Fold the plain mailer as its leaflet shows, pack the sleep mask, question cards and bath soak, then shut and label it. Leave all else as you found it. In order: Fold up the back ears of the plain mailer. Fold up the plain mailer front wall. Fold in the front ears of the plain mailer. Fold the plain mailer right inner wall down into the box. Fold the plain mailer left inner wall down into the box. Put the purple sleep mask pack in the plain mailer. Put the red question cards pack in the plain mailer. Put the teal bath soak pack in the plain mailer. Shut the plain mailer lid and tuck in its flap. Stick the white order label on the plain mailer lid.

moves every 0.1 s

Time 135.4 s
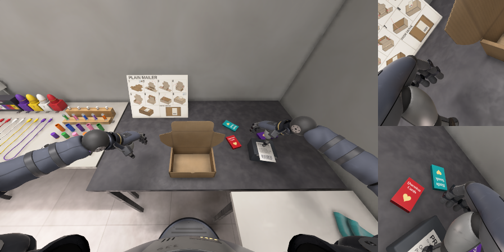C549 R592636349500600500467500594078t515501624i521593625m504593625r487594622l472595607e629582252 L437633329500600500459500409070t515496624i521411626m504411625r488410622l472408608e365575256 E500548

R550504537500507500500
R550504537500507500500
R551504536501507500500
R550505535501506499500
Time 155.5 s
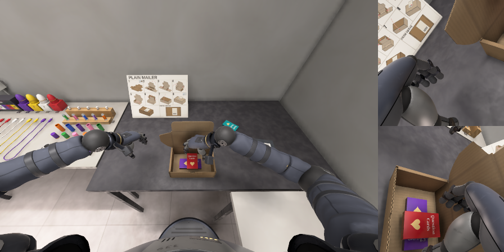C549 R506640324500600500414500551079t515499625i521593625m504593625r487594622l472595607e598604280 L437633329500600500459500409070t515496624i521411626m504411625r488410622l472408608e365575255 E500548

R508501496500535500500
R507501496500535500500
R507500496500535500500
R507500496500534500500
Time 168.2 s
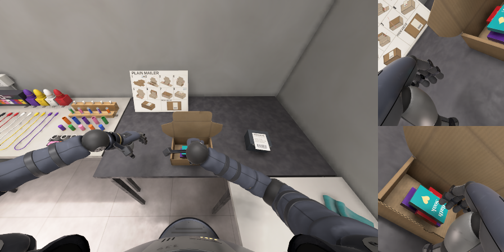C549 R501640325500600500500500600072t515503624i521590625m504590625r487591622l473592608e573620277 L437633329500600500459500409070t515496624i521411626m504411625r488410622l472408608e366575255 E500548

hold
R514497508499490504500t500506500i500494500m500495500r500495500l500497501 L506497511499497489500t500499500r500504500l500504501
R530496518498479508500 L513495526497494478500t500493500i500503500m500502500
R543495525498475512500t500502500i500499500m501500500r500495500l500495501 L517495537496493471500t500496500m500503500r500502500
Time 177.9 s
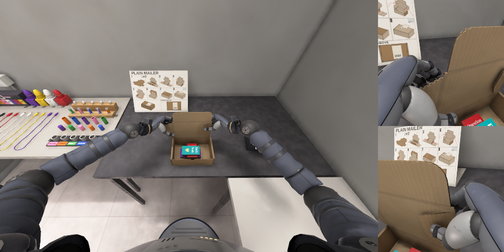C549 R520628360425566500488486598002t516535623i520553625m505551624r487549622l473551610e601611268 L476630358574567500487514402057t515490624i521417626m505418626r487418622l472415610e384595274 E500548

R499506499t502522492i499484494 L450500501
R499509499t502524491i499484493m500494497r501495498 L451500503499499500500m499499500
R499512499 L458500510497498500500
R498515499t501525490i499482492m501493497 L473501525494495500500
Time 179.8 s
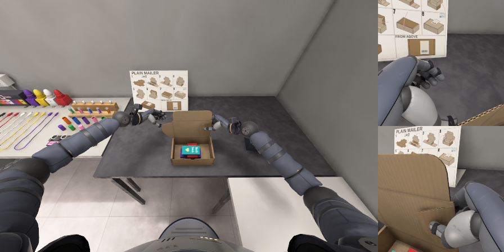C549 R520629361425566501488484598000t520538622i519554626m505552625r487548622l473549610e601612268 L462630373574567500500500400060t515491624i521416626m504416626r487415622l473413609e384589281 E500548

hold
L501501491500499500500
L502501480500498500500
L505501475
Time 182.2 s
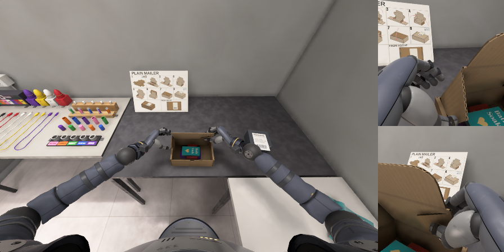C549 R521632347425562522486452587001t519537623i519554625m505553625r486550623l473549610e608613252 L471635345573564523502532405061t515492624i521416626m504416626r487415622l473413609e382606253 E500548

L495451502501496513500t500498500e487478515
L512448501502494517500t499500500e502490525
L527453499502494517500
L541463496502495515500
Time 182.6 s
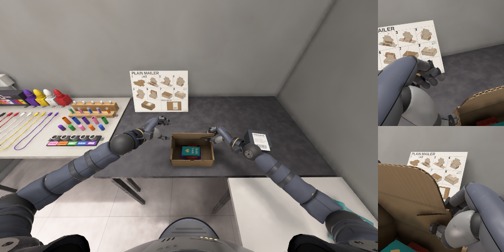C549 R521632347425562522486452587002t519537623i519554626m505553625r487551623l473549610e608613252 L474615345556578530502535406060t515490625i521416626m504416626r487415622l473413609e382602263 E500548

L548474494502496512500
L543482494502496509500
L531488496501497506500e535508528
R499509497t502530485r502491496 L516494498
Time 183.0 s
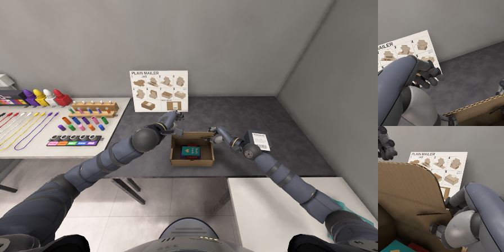C549 R521632347425562522486452587001t519537623i520554626m505553625r487550623l473549610e608613252 L490606343543584535502537407062t514493624i521416626m504416626r487415622l473413609e400608278 E500548

L505499500500500501500t501497500
L500501501
Lt502496500
L500499500
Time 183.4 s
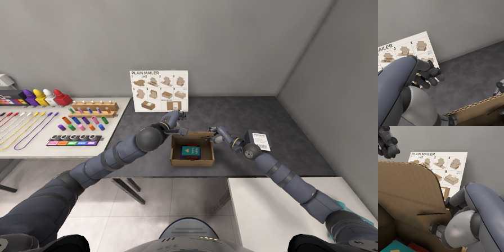C549 R521632347425562522486452587001t520537623i520554626m505553625r486551623l473549610e609613252 L492606343542584535502537407061t515492624i521416626m504416626r487415622l473413609e401608280 E500548

L500495494500502500500
L501490488500503500500t501496500
L502484490
L505481498500501500500t500499500
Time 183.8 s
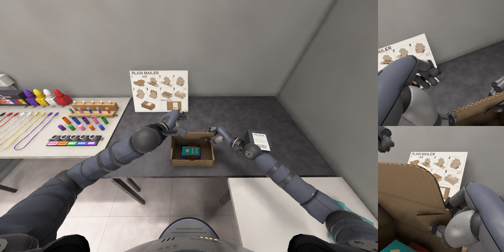C549 R521632347425562522486452587002t520537623i520554626m505553625r486551623l473549610e609613252 L492602339543584534499538407058t516489624i521416626m504416626r487415622l473413609e401607281 E500548

L508486511t499502500
L508497520
L508508520
L506514516
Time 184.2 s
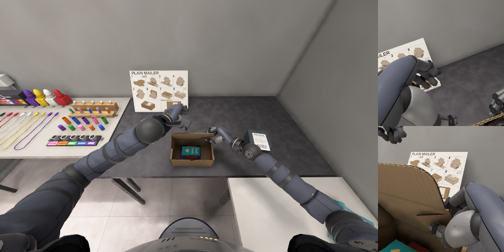C549 R521632347425562522486452587002t520537623i520554626m505553625r486551623l473549610e608613252 L495599345543584533499538407059t515490624i521416626m504416626r487415622l473413609e405606285 E500548

L504511509
hold
hold
hold
Rt503530485m500490496r503490495
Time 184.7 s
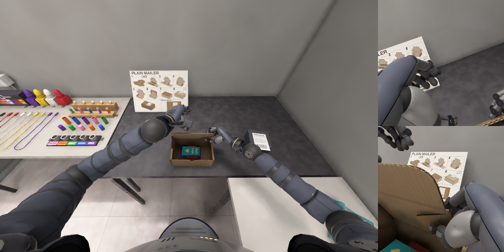C549 R521632347425562522486452587002t520537623i520554626m505553625r486551623l473549610e608613252 L497602347543584533499538407060t515490624i521416626m504416626r487415622l473413609e406607285 E500548

hold
L500500500
Rr501491495
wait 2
L513502496e510501505
L525505491
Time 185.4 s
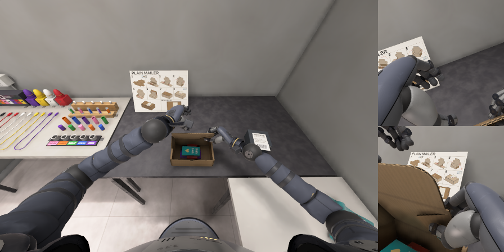C549 R521632347425562522486452587002t520536623i520553626m504552625r486551622l473549610e609613252 L499602346543584533499538407060t515490624i521416626m504416626r487415622l473413609e408607285 E500548

L522509487
L510513483
L502514481
Ri500483492r503491496 L500515482
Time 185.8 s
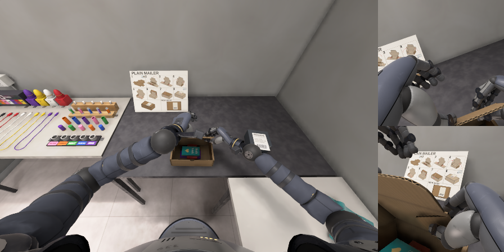C549 R521633346425562522486453587002t520535624i520552625m504552625r486550622l473549610e609613252 L504607339543584534499538407057t515488624i521416626m504416626r487415622l473413609e412612283 E500548

L501518485t501504500
Rt504533484i500486494m501493497r502492496 L502521487t501506500
L503524491t500507500e496507488
Rt505535483i499489495r502492496 L503525496t500508500
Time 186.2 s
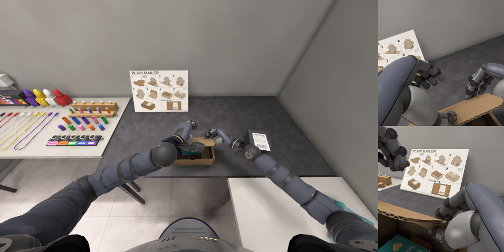C549 R521634346425563521485454587004t518531624i521549624m505551625r487552623l473549610e608613251 L505614333543584534499538407055t516486624i521416626m504416626r487415622l473413609e411615277 E500548

L503527503t499510500
L503527510
Rt507536482i500491496 L503523516t498508500
R500500501 L503518518
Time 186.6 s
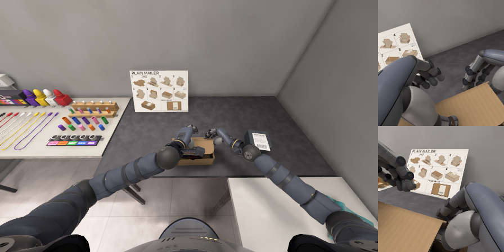C549 R521634346425563521486453587004t518532624i519549624m505551625r488552623l473549610e608613252 L506622336543584533498537407062t516493624i521416626m504416626r487415622l473413609e411617275 E500548

R499502497500502500500t508537481i501491496r501492496 L502515512497500500500t499502500
R499505492501503500500 L500515504495500500500t499499500
R499507489504503501500i500489495m500491496 L499514497501499500500t499496500
R499509489507501500500t507535482i499487494m500490495r501490495 L499513494510499500500t499494500e496508484
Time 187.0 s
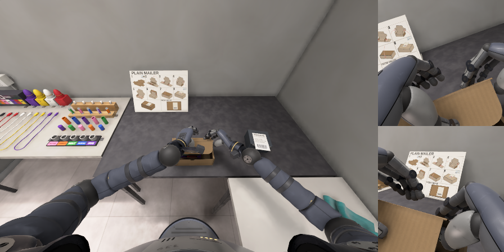C549 R521635344426561527489449585003t519534624i521551625m505553626r488554623l473549610e607615247 L507629338543585530498534406067t515498624i521416626m504416626r487415622l473413609e411618274 E500548

R499511490508500500500 L500513493514500500500t499494500
R499512491508500500500 L500513495515500500500t499493501
R500514491507500500500 L500513497515500500500t499493501
R500515491507500500500 L499513497515500500500t500492501
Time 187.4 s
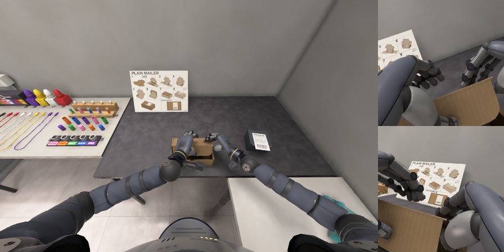C549 R521638341426557536489437577003t519534624i521551625m505553626r488554623l473549610e612610250 L507633335543577546498552415064t514495624i521416626m504416626r487415622l473413609e410622265 E500548

R500516492507500500500t508535482r501491496 L499512496515499500500
R500517492507500500500 L499512495515499500500t500491500
R500517492504500500500 L500510496515500499500t500491500e501507482
R499517493 L500509497514500500500t500491500
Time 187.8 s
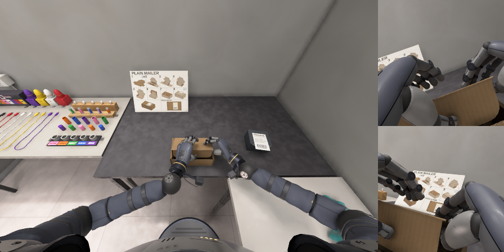C549 R521641340426551544489427567004t519534624i521551625m505554626r488555623l473549610e613609252 L507637333543566561499569427063t514493625i521416626m504416626r487415622l473413609e410626256 E500548

R499515495497500499500 L500505499509500500500t501491500
Rt510535482i499487494m500487494r501489495 L500502501502499500500t501491499
Rl500498499 L497502498489498502500t501491499
L495503493477496504500t501491499e499497509
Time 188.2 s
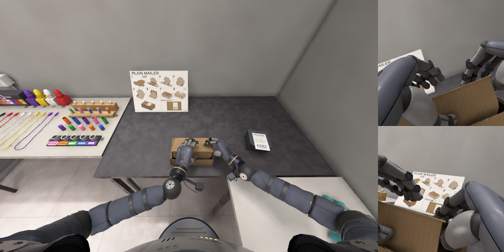C549 R521642339426550545489426566004t519534624i521551625m504555626r487556623l472549609e612609251 L506639331542566562499569427059t515490624i521416626m504416626r487415622l473413609e410627254 E500548

L494504489473496505500e501496514
L496506488475498505500t500500501
R500511497 L498504492485499503500t500506501
L499502497494500502500
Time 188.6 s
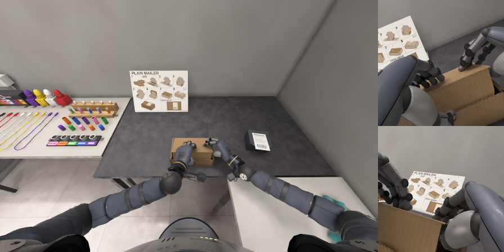C549 R520642339426551545489426566005t518533624i521551625m504555626r487556623l473547609e612609251 L504641325535585539499542409057t515486624i521416626m504413626r488413622l473413609e411625258 E500548

Rt511536481r502489495 Lt500504500r500503500
Lt500502500m500504499r500504500
Rt509529488i499491496m500490495r501492497 Lm500505499
R500508498t503510497i499497498m500496498r500497499 Lr500504500
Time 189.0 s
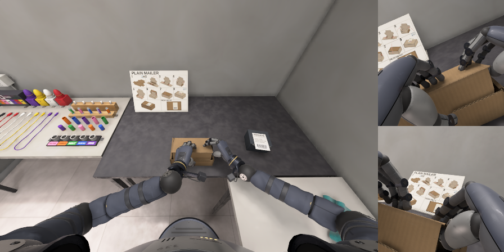C549 R520642339426551545489426566005t519533624i521551625m504556626r488557623l473547609e612609251 L504641325535586538498541409060t515490625i521416626m504414625r488413622l473413609e411625259 E500548

R500507498t500499500i500501500m500501500r499501500l500501500 L500502500m500505500r500504500
R501505499t500498500i500502500m500502500r499502500l500502500 Lm500504500r500504500
R501503499t500497499i500503500m500503500r500503500l499504500
R502501500t501497499i500504500m500504500r500503500l499505500 L500501500
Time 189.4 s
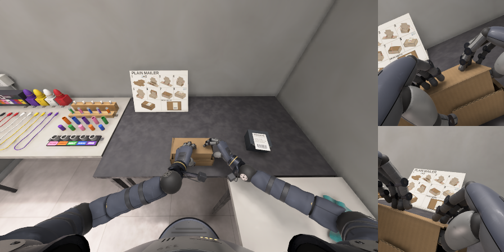C549 R521643338426552543489428568013t517528624i521554625m504559626r487561623l472550609e613609250 L504642325535586538498541409059t515490625i521416626m504417625r488416622l473413609e411625259 E500548

R503500500t499493499i500513500m500509499r500511500l499518501
R509498500t498495500m500510499r500510499l500515501 Lr500501500
R517497499m500505499r500504498l500510500 Lm500501500
R525495500t498500501m500501500r500499499l501505500 L500502500
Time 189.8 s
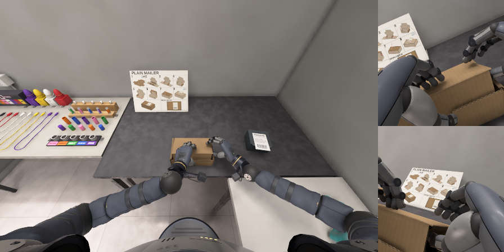C549 R525643338426553543489428569030t516521624i521566625m504568625r487570622l472565609e615606250 L504642325535586538498541409059t515490625i521416626m504417625r488416622l473413609e411625258 E500548

R531492500499501499500t498502500r500497500 L500503500498499500500
R539487499494505495500t499503500m500499500 L499509499492499500500m500501500r499500500
R542484498489509491500t500505500r500499500 L498514498487498500500m500500499
R532487498490508491500t501504500e510491470 L498512498489499500500m500499500
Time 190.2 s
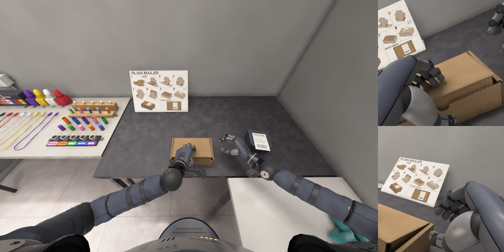C549 R542637337435563543489437577026t515526624i521566625m504567625r487567622l473568610e623597243 L504646324534590528500530405059t515490625i521416626m504417625r487415622l473413609e411625259 E500548

R518491497493505494500e502501477 L499507498
R509492498496503496500e505493491 L499505499497500499500r500502500
R509494498496503496500e512478505 L499505500497499499500m500499500
R512496500496504495500e516468513 L500505500497500500500
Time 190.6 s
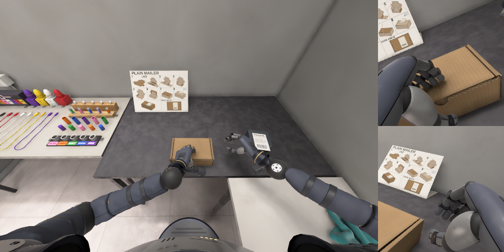C549 R548635336442570541489443582025t515527624i521567625m504566625r487567622l473568610e627592239 L504648323535591524500526403059t515490625i521416626m504416625r488414621l473413609e412625259 E500548

R514498499495505495500 L500505499497500500500
R514496498496505495500 L500504499r500503500
R513496498496505495500 L500504499498500500500
R523498494498508491500 L500507499497500500500
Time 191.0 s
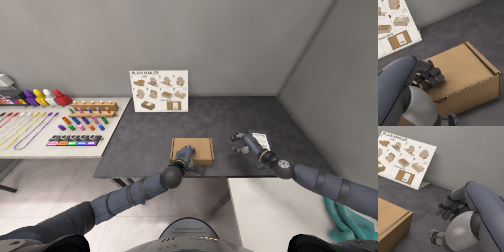C549 R554633336451577541492449586025t515527624i521567625m504566625r487567622l473568610e632580243 L504649323534591522500523403060t515490625i521416626m504415625r488413621l473413609e412625260 E500548

R541502488502513485500 L500511499496500500500
R552508483508515481500 L501513499r499505501
R553515481515515479500
R552518481519514479500 L501505500r498507502
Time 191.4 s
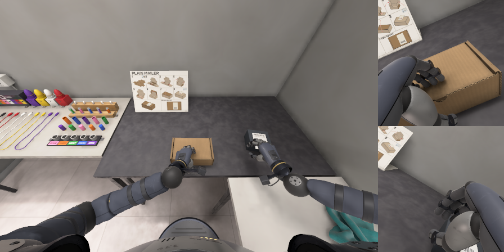C549 R577637329484578561494438578025t515527624i521567625m504566625r487567622l473568610e635569239 L503649324534591522500524403060t515490625i521416626m504414625r489412621l473413609e412626261 E500548

R551520481520513480500 L501493500m499502501e499497508
R546522491520512482500 L495482503496503501500r498509501e493491514
R535524505521509486500 L485473507498506503500r499504500e483484518
R522524516519505490500 L470474512498512507500r501498499e467472521
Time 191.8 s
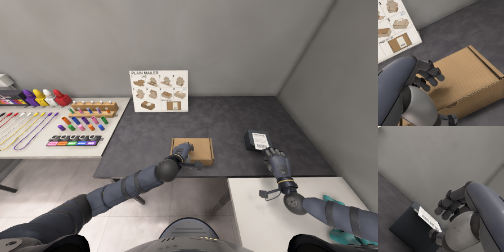C549 R596646328512557581488419558025t515527624i521567625m504566625r487567622l473568610e633577236 L499641324531593517493520402059t515490625i521416626m503416626r486419622l473413609e409622264 E500548

R510520522515502495500 L456482516497518511500m501499500r501496499e453460521
R503512519509501498500 L448486520497522513500e447451517
R499505509 L446488521497523513500r500498500e451447513
L446487520497522513500
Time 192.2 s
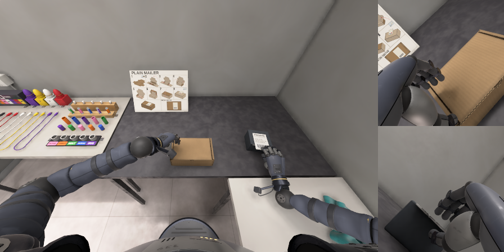C549 R598650334514547587486414549025t515527624i521567625m504566625r487567622l473568610e629590237 L477636332516599505459511409060t515490625i521416626m504415626r487416621l473413609e389603271 E500548

L447488518497522513500
L456489515497520511500
L467493512498515509500
L480496507499509506500
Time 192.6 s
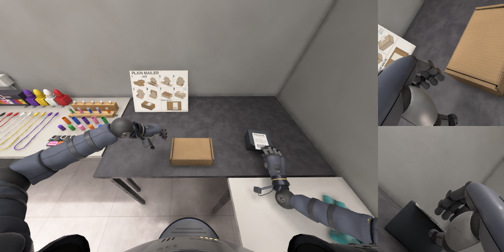C549 R598650334514547587486414549025t515527624i521567625m504566625r487567622l473568610e628590238 L460632338502600500438502421060t515490625i521416626m504415626r487415621l473413609e378587273 E500548

L491499503
hold
L501500499
hold
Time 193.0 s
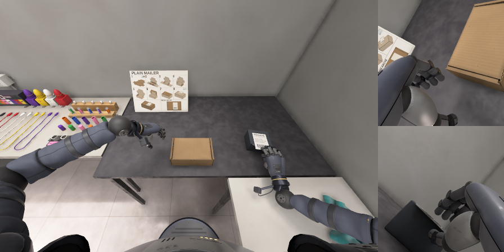C549 R598650334514547587486414549025t515527624i521567625m504566625r487567622l473568610e628590238 L458631339500600500436500423060t515490625i521416626m504415626r487415621l473413609e377585273 E500548

hold
hold
L501500499
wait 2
R501500501i500501500r500499500l500499500
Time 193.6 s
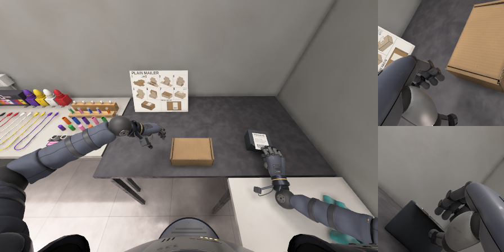C549 R598650334514547587486414549025t515527624i521567625m504566625r487567622l473568610e628590237 L458631339500600500436500423060t515490625i521416626m504415626r487415621l473413609e377585273 E500548

R501500506t500504500i500497500m500495500r500495500l500494500
R502500511r500495500
R502500512t500504500i500497500m500495500r500495500l500494500
R502500511t500504500i500496500m500495500r500495500l500494500
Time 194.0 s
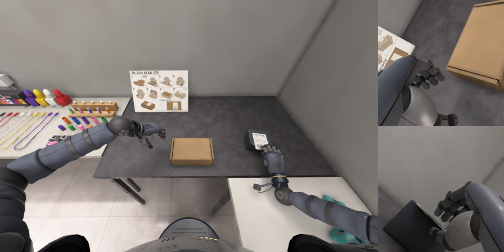C549 R598650337514547587486414549018t515530624i521564625m504562625r487562622l472563610e628591239 L458631338500600500436500423060t515490625i521416626m504415626r487415621l473413609e377586273 E500548

R501500507t500504500m500495500r500495500l500494500
Rt500504500i500496500m500495500r500495500l500494500
Rt500504500i500496500m500495500r500494500l500495499
Rt500504500i500496500m500495500r500494500
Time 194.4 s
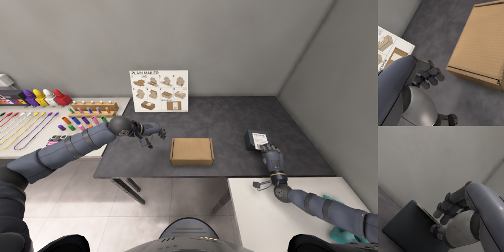C549 R599650339514547587486414549007t515535624i521559625m504555625r487555622l472555609e627591239 L458631338500600500436500423060t515490625i521416626m504415626r487415621l473413609e377586273 E500548

Rt500504500i500496500m500495500l500498500
Rt500504500i500496500m500499500
Rt500505500i500495500
Ri500499500m500498499r500499500l500499500
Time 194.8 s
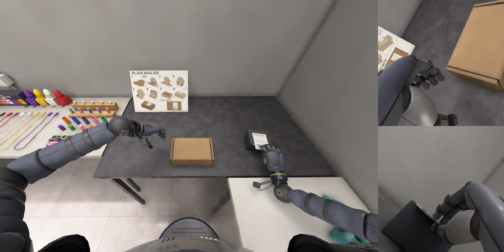C549 R599650339514547587486414549002t515538625i521556626m504554626r487551622l472553609e627591239 L458631339500600500436500423060t515490625i521416626m504415626r487415621l473413609e377586273 E500548

Rt500505498i499497499m500496499r500497500l500497500
Ri499497498
Rm500497499
R500499501
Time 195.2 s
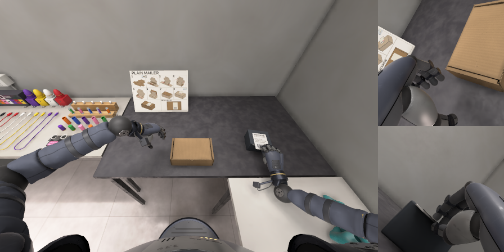C549 R599649339514547587486414549001t515539624i521556625m504553626r487549622l472550610e627591239 L458631339500600500436500423060t515490625i521416626m504415626r487415621l473413609e377586273 E500548

R501490502
R501479504
R501469505
R499463504
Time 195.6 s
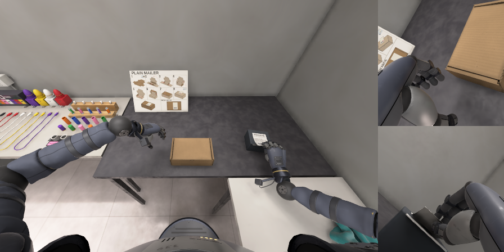C549 R599642340514547587486414549000t515540624i521554625m504551625r487548622l472550609e630586239 L458631338500600500436500423060t515490625i521416626m504415626r487415621l473413609e377585273 E500548

R491460502
R481463501501499500500
R465477501501498500500
R453492500500497500500
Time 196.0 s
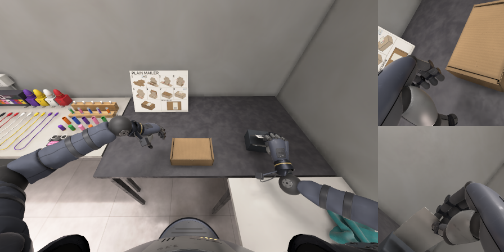C549 R591627341513547587485414549000t515540624i521554625m504551625r487548622l472550609e632580239 L458631339500600500436500423060t515490625i521416626m504415626r487415621l473413609e377586273 E500548

R447499499500497500500
R446500498500497500500
R445500498 L500500499
R446500498500497500500
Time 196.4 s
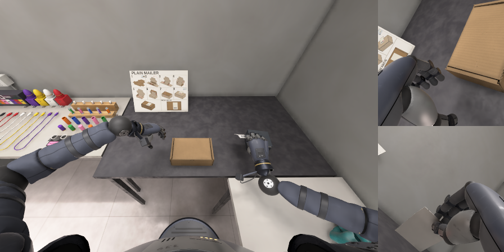C549 R571627341510547588483414548000t515540624i521554625m504551625r487548622l472550609e626594241 L458631338500600500436500423060t515490625i521416626m504415626r487415621l473413609e377586273 E500548

R446500498500497500500e477532512
R446500499500497500500e474532514
R446500499500497500500e471533513
R447500498500497500500e468532512
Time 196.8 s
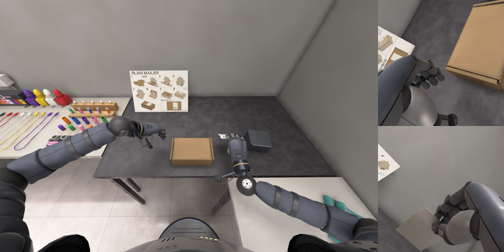C549 R544627340507547588481414548000t515540624i521554625m504551625r487548622l472550609e614608246 L458631338500600500436500423060t515490625i521416626m504415626r487415621l473413609e377586273 E500548

R447499498500497500500e465529513
R446500498500497500500e463527513
R446500498500497501500e461525513
R448500499500497501500
